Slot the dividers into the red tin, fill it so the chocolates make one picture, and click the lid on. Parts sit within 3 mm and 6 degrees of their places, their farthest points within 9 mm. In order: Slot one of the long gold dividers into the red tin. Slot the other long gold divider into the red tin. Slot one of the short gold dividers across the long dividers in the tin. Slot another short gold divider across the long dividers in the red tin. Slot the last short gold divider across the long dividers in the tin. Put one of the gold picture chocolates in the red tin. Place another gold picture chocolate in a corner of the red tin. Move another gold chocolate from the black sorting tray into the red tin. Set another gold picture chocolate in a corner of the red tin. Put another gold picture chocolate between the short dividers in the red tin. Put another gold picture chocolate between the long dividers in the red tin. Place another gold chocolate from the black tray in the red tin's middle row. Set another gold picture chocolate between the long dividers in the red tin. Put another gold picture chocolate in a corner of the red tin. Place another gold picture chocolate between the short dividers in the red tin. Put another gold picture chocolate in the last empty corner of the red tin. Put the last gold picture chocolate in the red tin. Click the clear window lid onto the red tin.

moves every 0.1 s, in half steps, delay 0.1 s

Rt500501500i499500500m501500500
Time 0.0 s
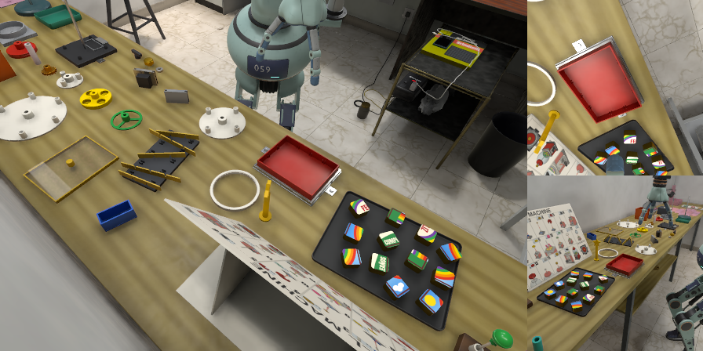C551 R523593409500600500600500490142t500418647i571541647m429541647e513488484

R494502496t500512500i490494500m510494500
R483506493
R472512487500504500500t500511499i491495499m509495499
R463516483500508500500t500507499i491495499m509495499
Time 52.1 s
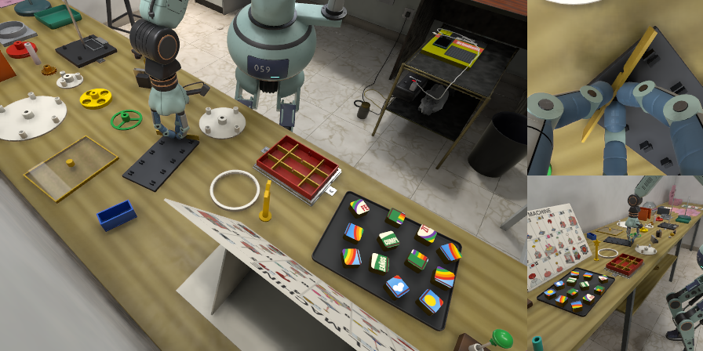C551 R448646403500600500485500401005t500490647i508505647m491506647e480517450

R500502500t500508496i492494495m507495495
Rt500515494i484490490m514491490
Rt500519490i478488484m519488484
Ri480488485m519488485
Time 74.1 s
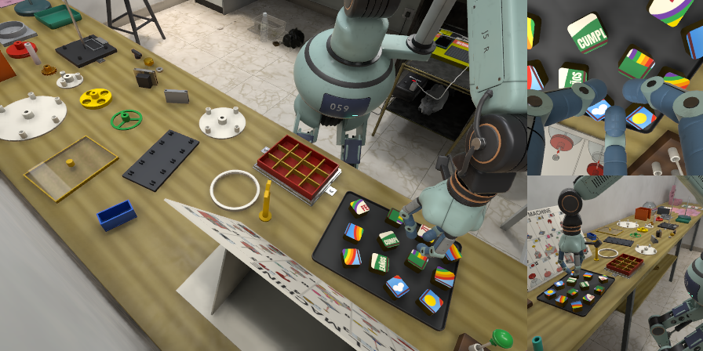C551 R580628317500600500578501437016t500484646i514508647m486508647e575519391

hold
hold
hold
R508502507500506500500t500488500i511506500m489506500
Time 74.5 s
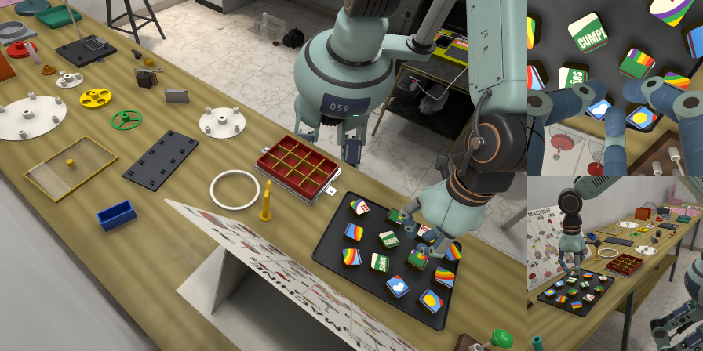C551 R580628317500600500578500437016t500484646i514508647m486508647e575519391

R519502515500514500500t500485500i513508500m487507500
R536504529500524500500i512507500
R551510542500530500500
R559518549500532500500
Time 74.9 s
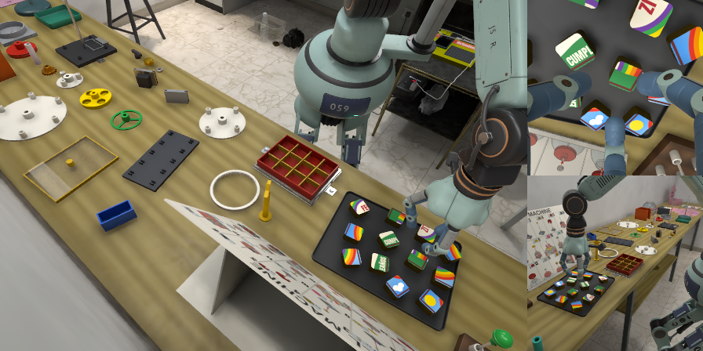C551 R585629322500600500569500427043t500470646i525515647m475514647e577517392

R557524546500532500500m499501500
R543534535500532500500
R525538519500530500500
R509534509502526499500
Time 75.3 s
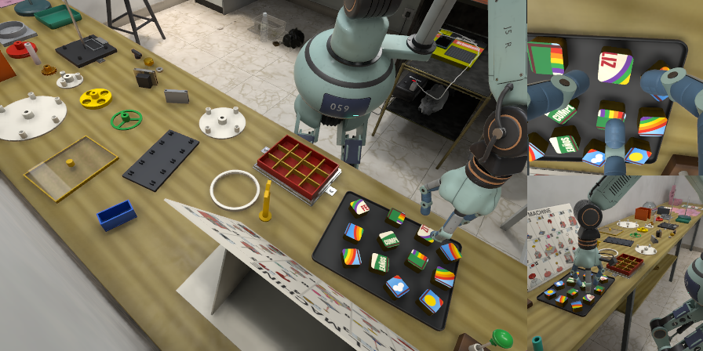C551 R596635330499600500549500413046t500469646i527516647m473515647e582515395

R501522502499518498500
R499510498499510498500
hold
hold
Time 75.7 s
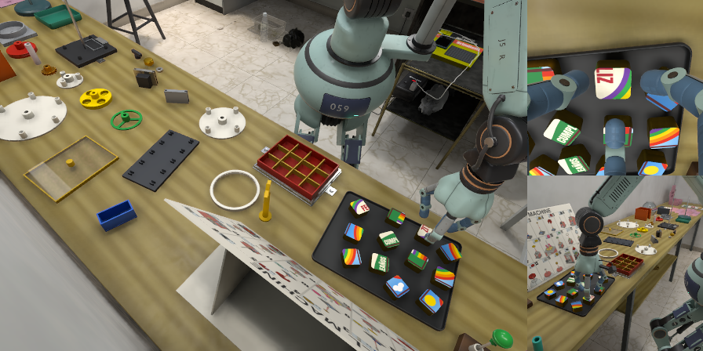C551 R597639331500600500539500408046t500469646i527516647m473515647e583517393

hold
R499504503500498500500
R499510503
R498518501
R498522501
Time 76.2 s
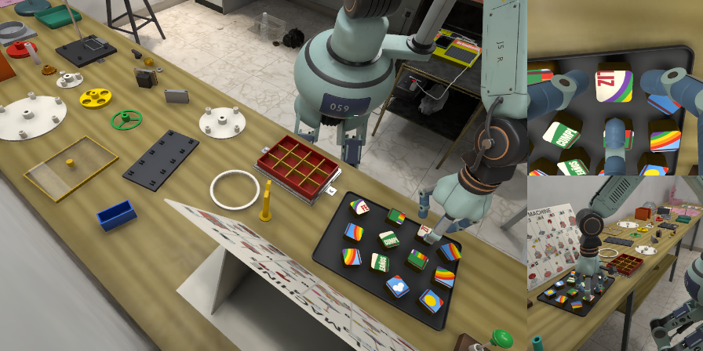C551 R597641331500600500540500408046t500469646i527516647m473515647e583517393

R500524500500498500500
R500524500
R500520500
R500512500
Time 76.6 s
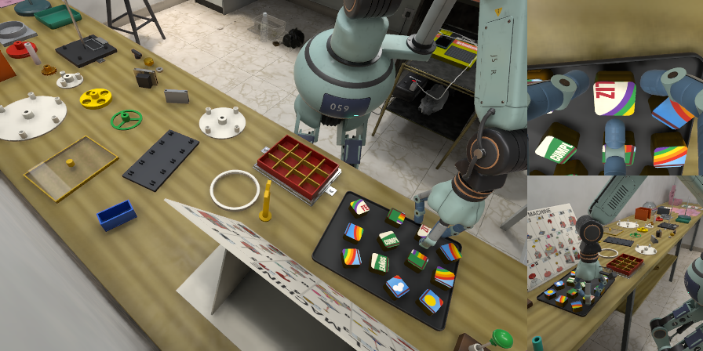C551 R596646331500600500540500409046t500469646i527516647m473515647e583520390

R500506500
hold
hold
Rt500505500i496497500m505497500
hold
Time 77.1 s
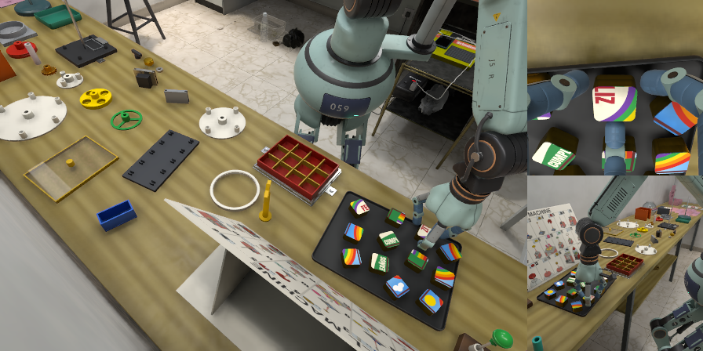C551 R596647331500600500540500409046t500469646i527516647m473515647e583521390

Ri495497500
Rt500505500i495497500m505497500
Rt500501500i498499499m502499499
Rt500504498i494497497m506496497
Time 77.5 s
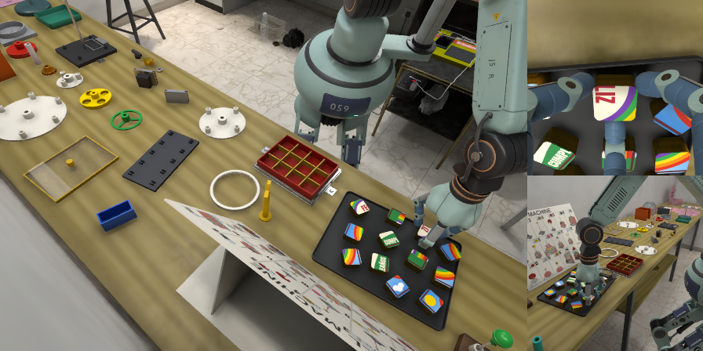C551 R596647331500600500540500409037t500474647i523513647m477513647e583521390

Rt500506497i491495496m509495496
hold
hold
R500486500
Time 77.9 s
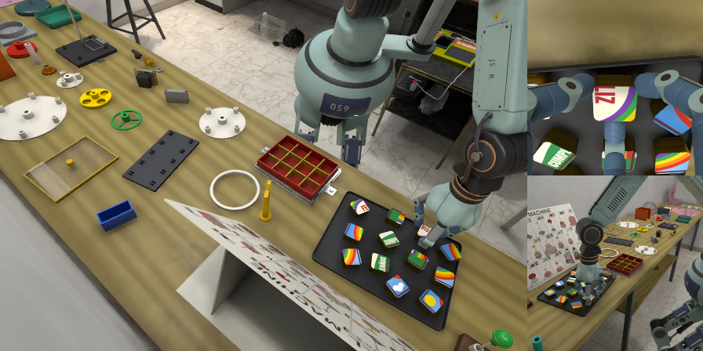C551 R596647331500600500540500409035t500474646i522513646m478512646e583521390

R498470501
R492452506500502500500
R481444516501508502500
R452446534501524502500
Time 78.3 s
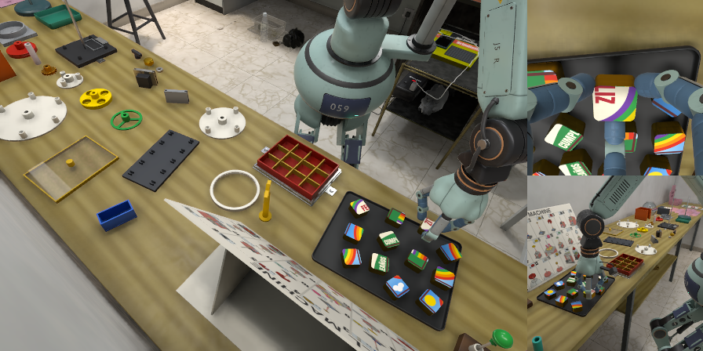C551 R595639332500600500539500408035t500474646i522513646m478512646e582517393

R425458552500538500500
R407472565500550500500
R399484571500558500500
R395492573502562499500
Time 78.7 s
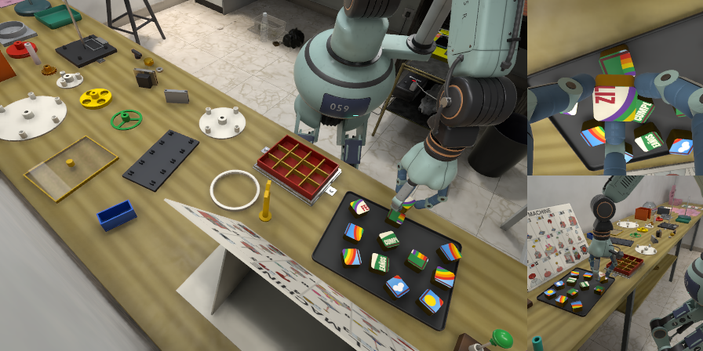C551 R578631344500600499509499400035t500474646i522513646m478512646e575507402

R397498572503562501500
R397500572501560502500
R398500574501560502500
R396502575501560502500
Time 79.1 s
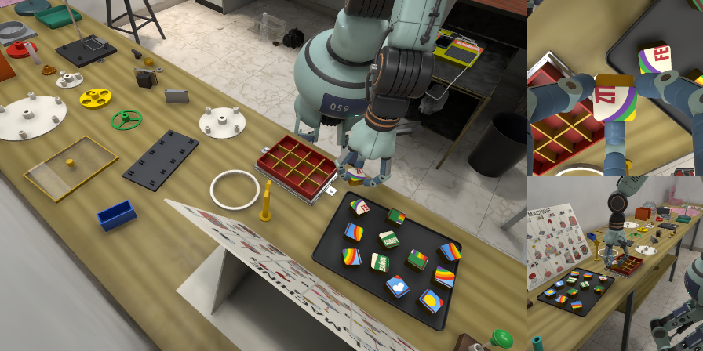C551 R555631359500600499464500407035t500474646i522513646m478512646e566500412

R397504572501560502500
R405506566503560501500
R413510560503560501500
R431518546501558502500
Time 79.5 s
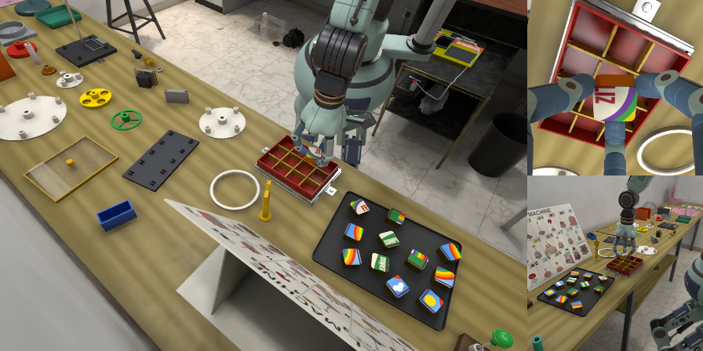C551 R534632375501600500426500433035t500474646i522513646m478512646e558497418

R451524532501554502500
R475526517501538502500
R494522505501520502500
R500514500500510500500
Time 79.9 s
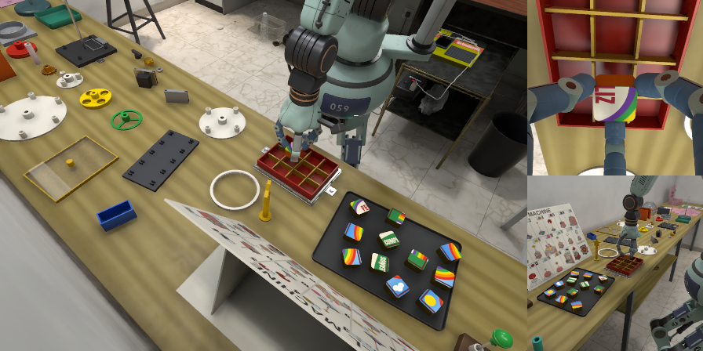C551 R525637381500600500408500461035t500474646i522513646m478512646e552499417

R500504500500502500500
R500500500
hold
hold
R500504500
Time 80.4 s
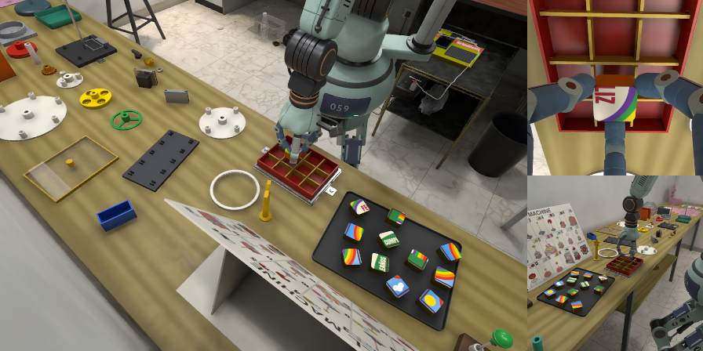C551 R525638381500600500407500463035t500474646i522513646m478512646e551500416

R499508503500498500500i493495497
R499512503
R501516502500498500500
R500518500
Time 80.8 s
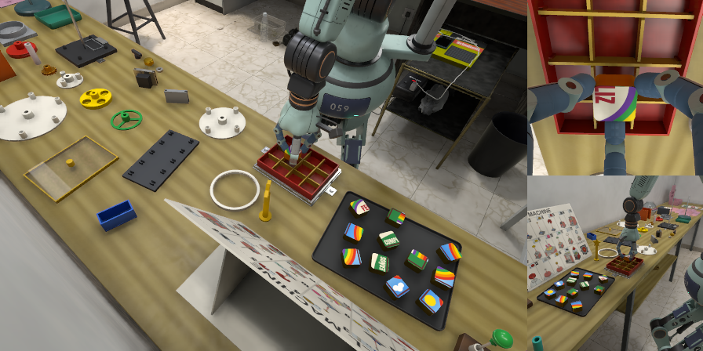C551 R525639381500600500407500462035t500474646i523512646m478512646e551500415

R500518500
R500514500
R500510500t500505499i494496498m506497498
Rt500502499i498499499m502499499
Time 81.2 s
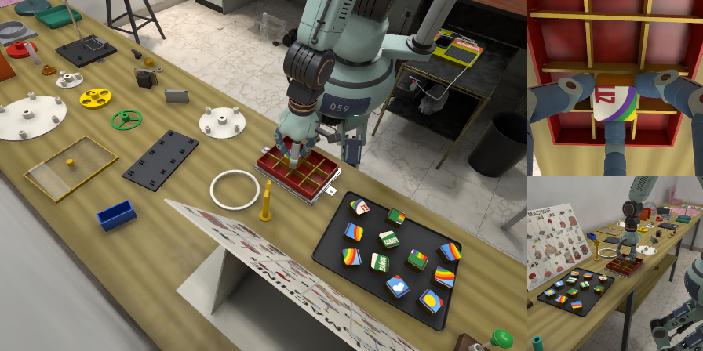C551 R525643381500600500408500462035t500474646i523512646m478512646e549503412

Rt500499500i501501500m499501500
Rt500497500i503502500m497502500
Rt500496500
Ri502501500m498501500
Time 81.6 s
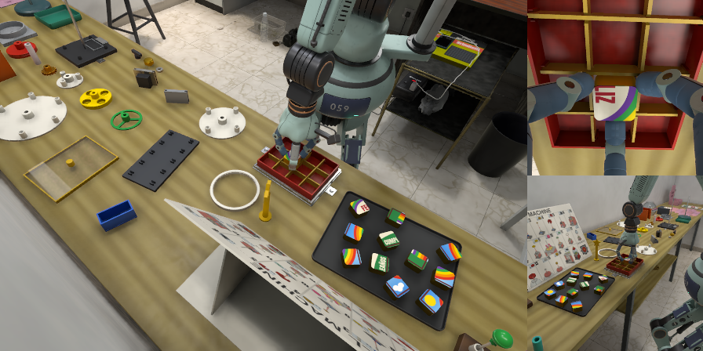C551 R525644381500600500408500462039t500472646i524513647m477514647e549503412

Rt500499500m497501500
Ri501501500m498501500
hold
Rt500499500
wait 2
R500486500
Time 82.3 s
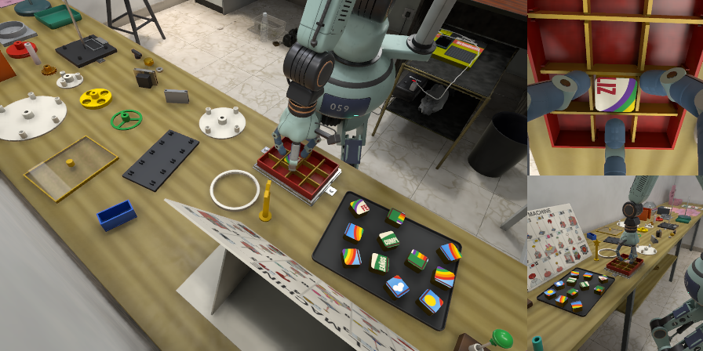C551 R525644381500600500408500462045t500469646i526515647m474515647e549503412

R503472496
R515460481500496500500
R529452459500488500500
R547458433500476500500
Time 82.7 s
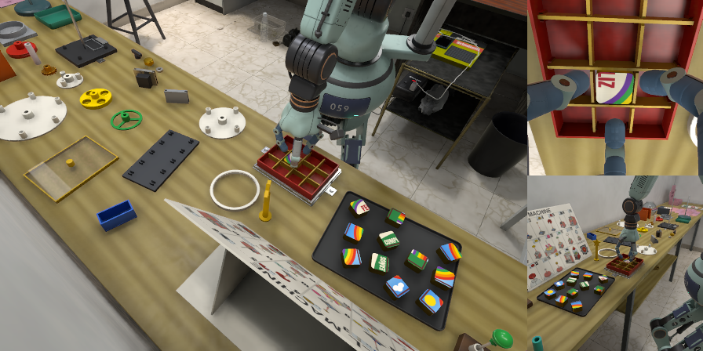C551 R526638379500600500408500461045t500469646i527515647m474515647e552500415

R563470410500466500500
R571482399500462500500
R573492398499458498500
R574498395499456498500
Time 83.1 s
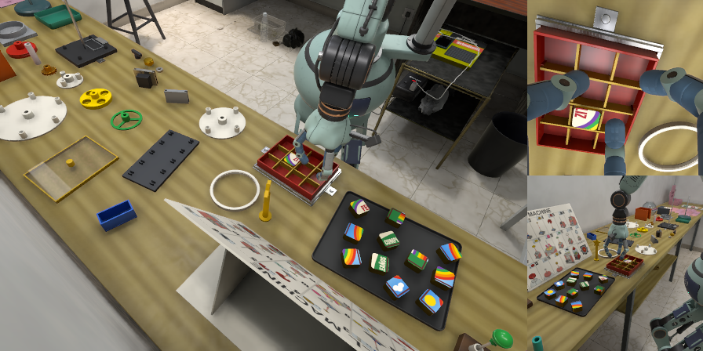C551 R539631362499600500419499441045t500469646i527515647m474515647e559500412

R572500396499456498500
R574500395499456498500
R573500398499458498500
R573500398499458498500
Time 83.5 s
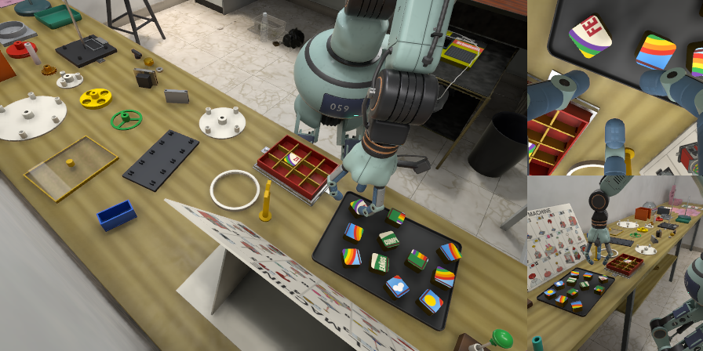C551 R555631339500600501443500418046t500469646i527515647m474515647e565508401

R574502395497456499500
R572504396497456499500
R572506396497456499500
R568510403500456500500
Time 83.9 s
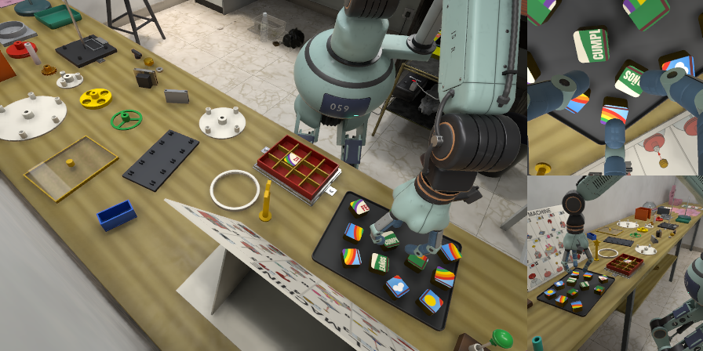C551 R571631317500600500472500404046t500469646i527515647m474515647e571521389

R560514413500458500500
R546524434497460499500
R531530454497464499500
R516528477497476499500
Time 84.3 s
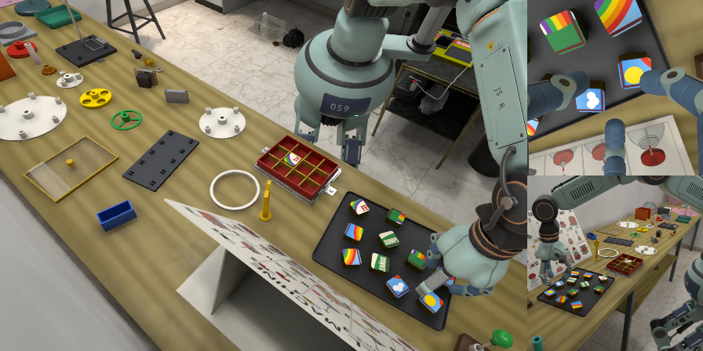C551 R585634298499600501504501400046t500469646i527515647m474515647e578539379

R505522491497488499500
R499512498
R500504500
hold
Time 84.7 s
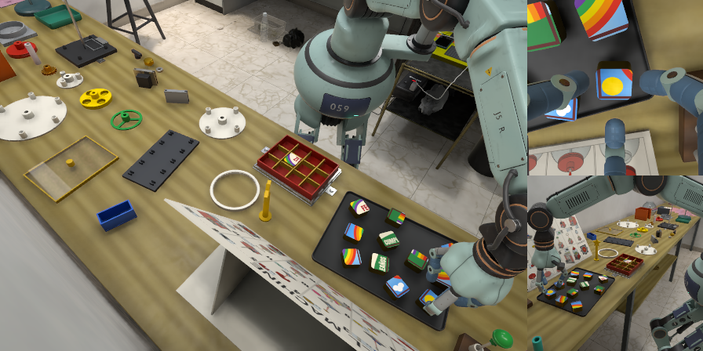C551 R587639295500600500516500401046t500469646i527515647m474515647e579545376

hold
R498504501
R498510501
R500516500
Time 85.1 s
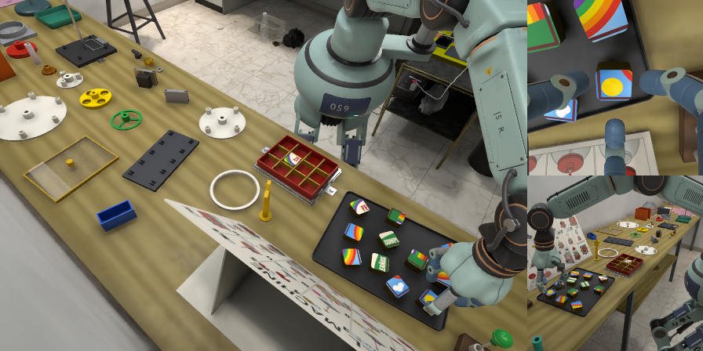C551 R587640295500600500516500401046t500469646i527515647m474515647e579545376

R500520500500498500500
R500524500
R499524498
R499518498
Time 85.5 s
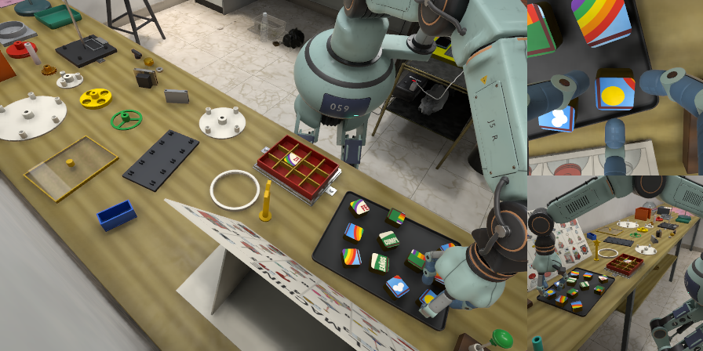C551 R587644296500600500517500401046t500469646i527515647m474515647e579547376

R500512500
hold
hold
Rt500504500i496498500m504498500
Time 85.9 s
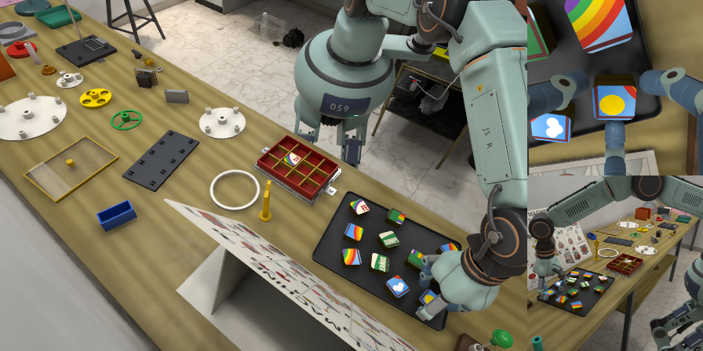C551 R586647295500600500517500401046t500469646i527515647m474515647e579549375

hold
Rt500504500i496498500m504498500
Rt500504500i496498500m504497500
Rt500502500i496498500m500499500
Ri497499499m503498499
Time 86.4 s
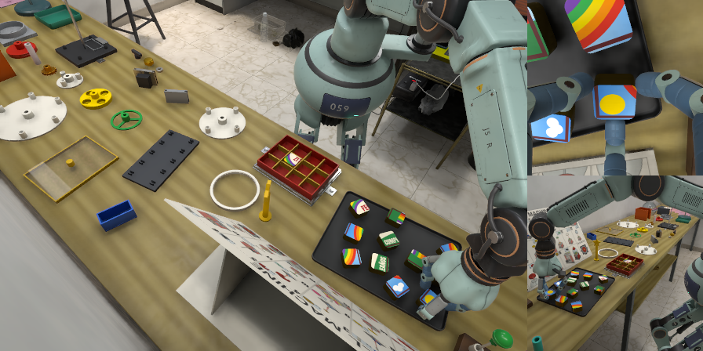C551 R586647295500600500517500401038t500473646i523513647m477513647e579549375

Rt500504498i494496497m507496497
Rt500505498i493496497m509496497
Ri495497498m507497498
Rt500504499m506497498
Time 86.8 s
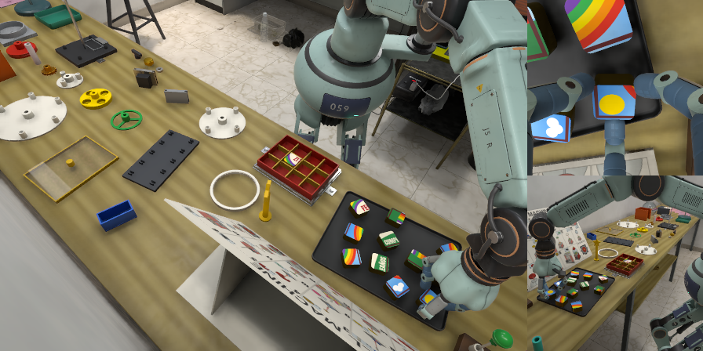C551 R586647295500600500517500401036t500473646i522513646m478513647e579549375

hold
Ri495497498
hold
R500498500
R500488500t500505498
R499474503
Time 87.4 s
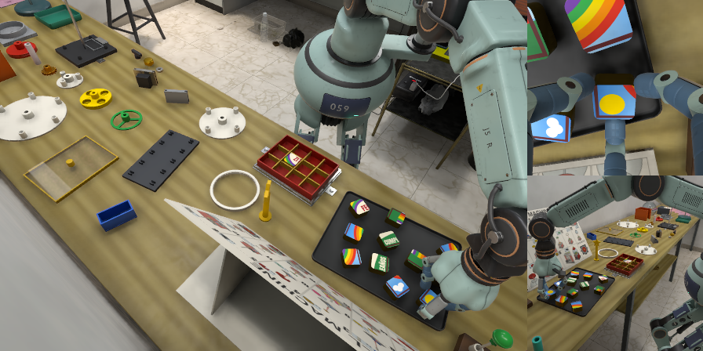C551 R586646295500600500517500401036t500473646i522512646m478513647e579549375

R493456508500498500500m506496497
R485442519500494500500
R465446543500476500500
R446458568500458500500i493496497
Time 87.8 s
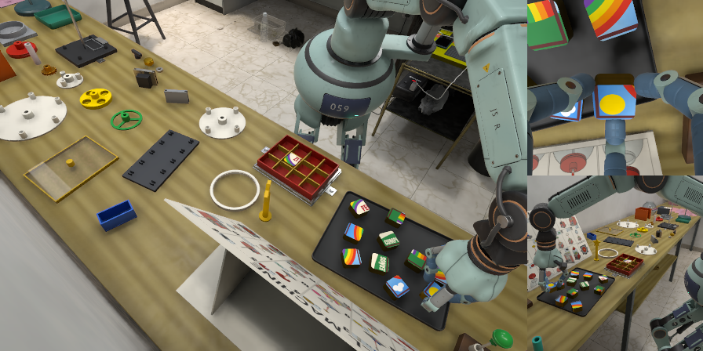C551 R585638297500600500519500402036t500474646i522513646m478513646e578541378

R433472586500444500500m507496497
R426484596502436499500t500506498i492496497m507495497
R422492600503432501500
R421496598501432502500
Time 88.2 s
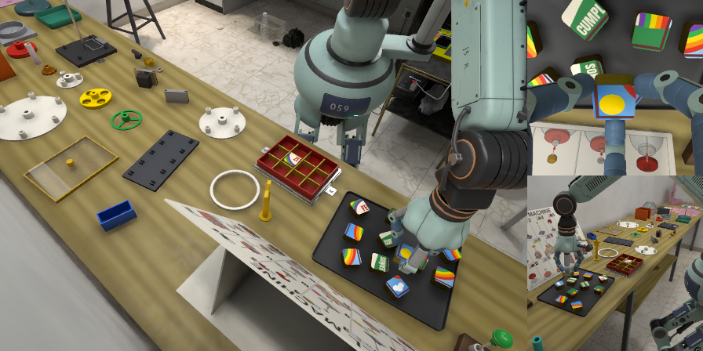C551 R571631314500600499555499417035t500473646i522512646m478513646e571522389

R423498597501432502500
R423500597503432501500
R423502597503434501500
R423504597501432502500
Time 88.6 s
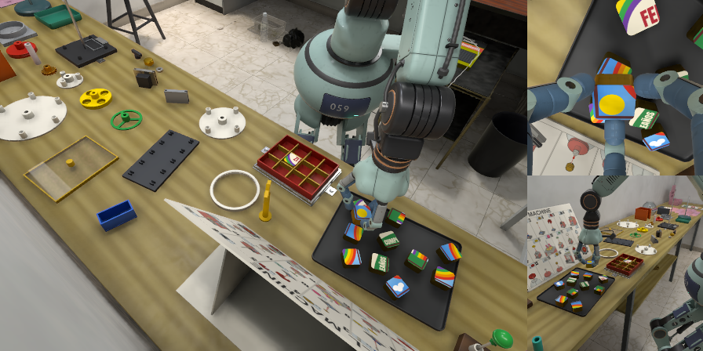C551 R554631336500600499589499454035t500474646i522513646m478512646e564509400

R430506589501432502500
R438510579503432501500
R451516559503434501500
R465522542501440502500
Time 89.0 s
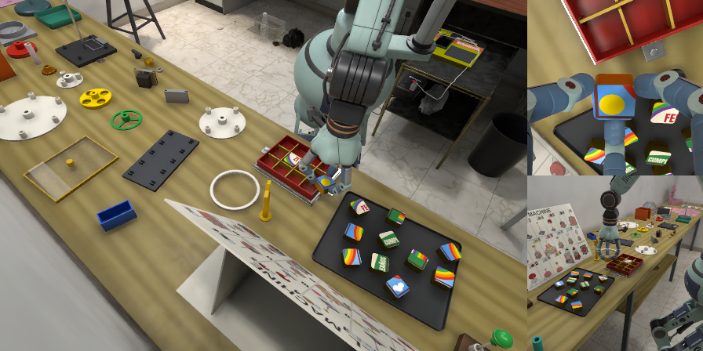C551 R538632355500600499600500503035t500474646i522513646m478512646e558503409

R482524522500458500500
R496522506500476500500i493495497m508496497
hold
R500504500
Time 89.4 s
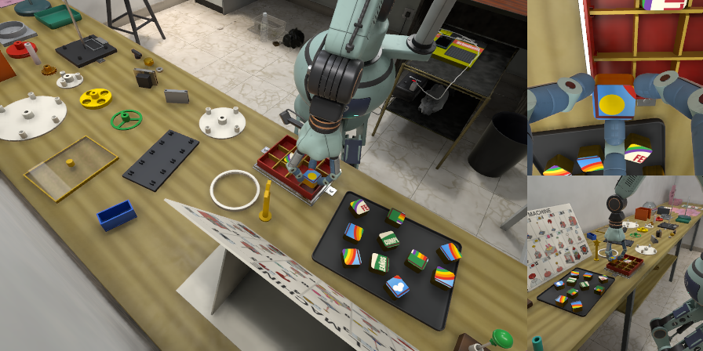C551 R534637361500600500594500535035t500474646i522512646m478512646e555504408

hold
hold
R500502500
R499504498
R499510498500502500500
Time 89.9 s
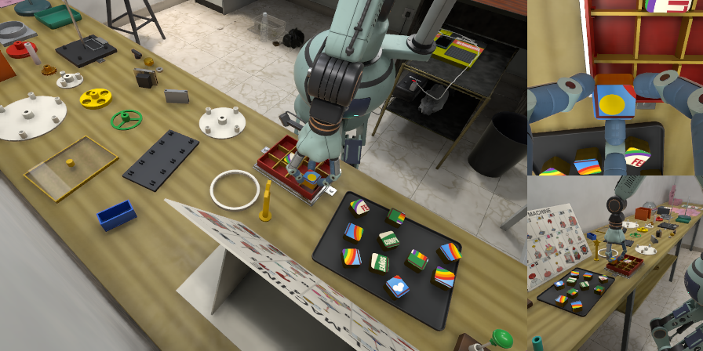C551 R534638361500600500593500536035t500474646i522512646m478513646e555504408

R499514498
R500516500
R500514500
R500510500
